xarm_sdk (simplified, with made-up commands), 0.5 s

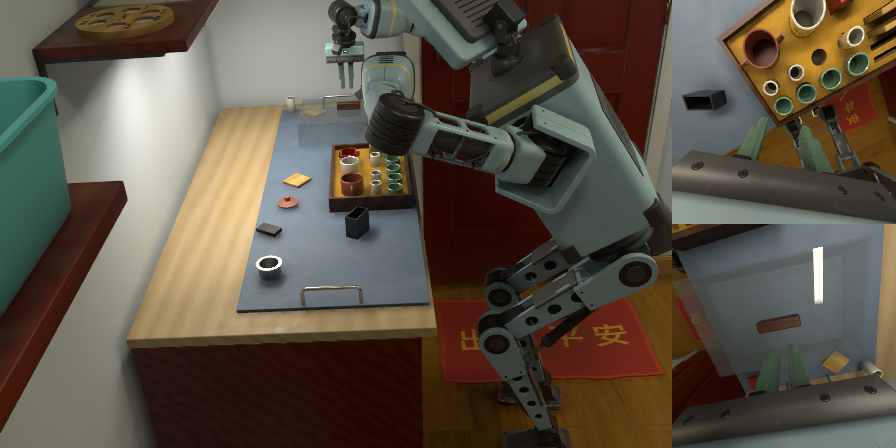R 586 -376 156, 1 0 -100, 99 14 0, 13. L 399 70 156, 0 -1 -100, -58 -82 0, 44. Base. Camera 205 1682 931, 18 -84 -52, -98 -17 -7
right.set_servo_cartesian([586.3, -376.0, 156.2, 179.7, 0.3, 98.0])
right.set_gripper_position(100)
left.set_servo_cartesian([398.8, 70.5, 156.3, 179.7, -0.2, -35.4])
left.set_gripper_position(338)
base.move(0.0, 0.0, 0.0)

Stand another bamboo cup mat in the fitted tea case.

right.set_servo_cartesian([586.7, -376.7, 155.6, 179.8, 0.2, 98.0])
left.set_servo_cartesian([399.4, 69.2, 156.3, 179.7, -0.1, -35.4])
base.move(37.6, -46.2, 3.4)
